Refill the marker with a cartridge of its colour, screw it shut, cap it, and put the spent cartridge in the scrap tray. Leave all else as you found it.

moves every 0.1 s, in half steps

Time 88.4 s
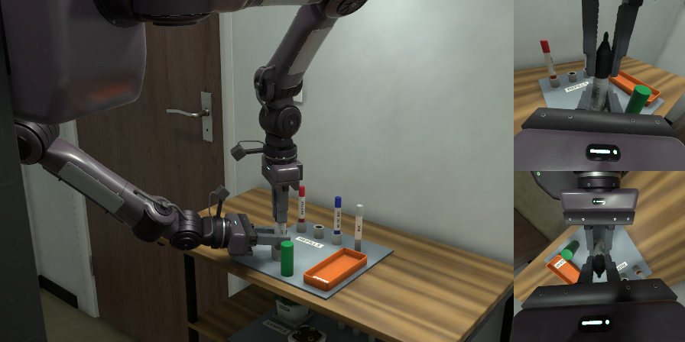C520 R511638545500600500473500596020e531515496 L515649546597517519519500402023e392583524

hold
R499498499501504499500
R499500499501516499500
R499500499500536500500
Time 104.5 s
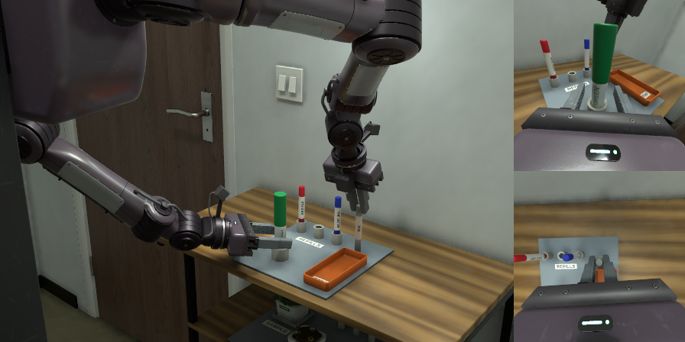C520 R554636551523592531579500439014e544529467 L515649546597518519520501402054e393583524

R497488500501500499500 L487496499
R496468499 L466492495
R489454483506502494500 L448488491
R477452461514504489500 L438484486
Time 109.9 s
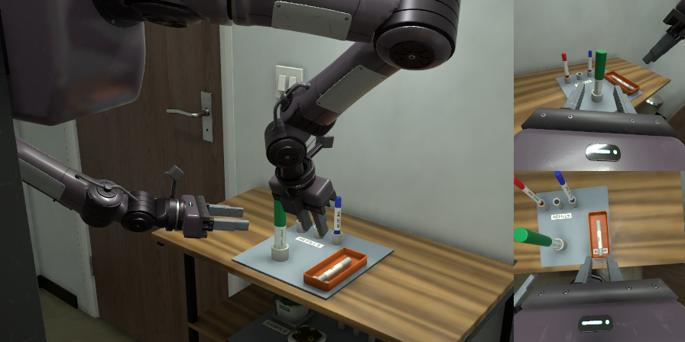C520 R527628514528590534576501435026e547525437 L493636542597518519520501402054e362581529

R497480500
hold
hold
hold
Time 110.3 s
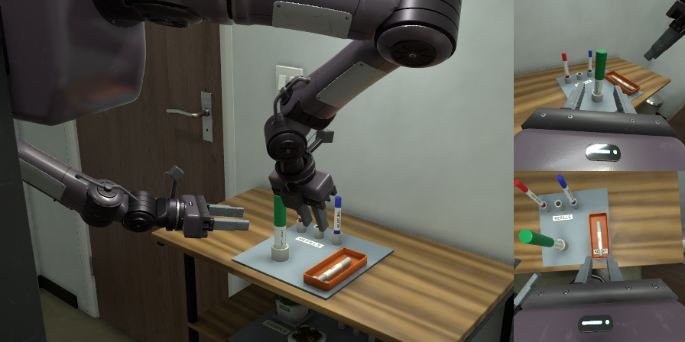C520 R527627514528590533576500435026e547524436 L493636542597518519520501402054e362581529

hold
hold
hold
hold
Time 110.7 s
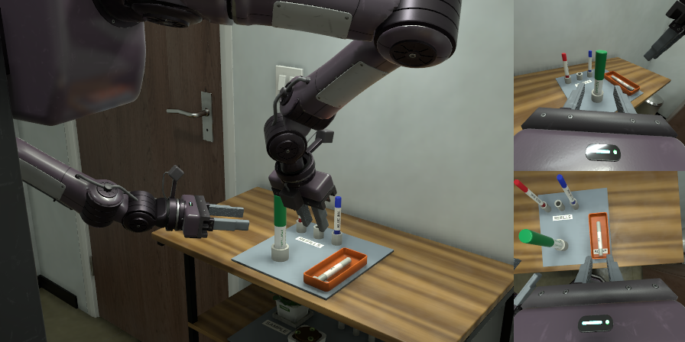C520 R527627514528590533576500435026e547524436 L493636542597518519520501402054e362581529

hold
hold
hold
hold
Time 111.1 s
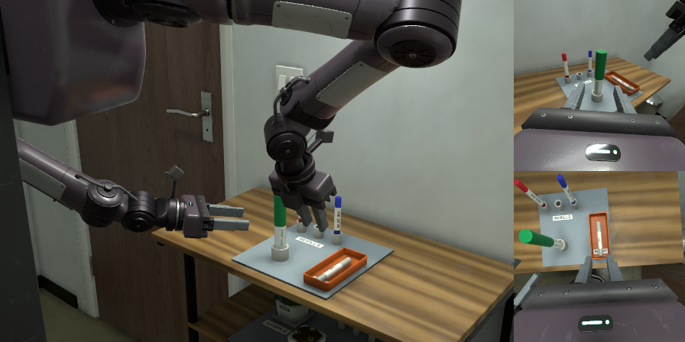C520 R527627514528590533576500435026e547524436 L493636542597518519520501402054e362581529

done
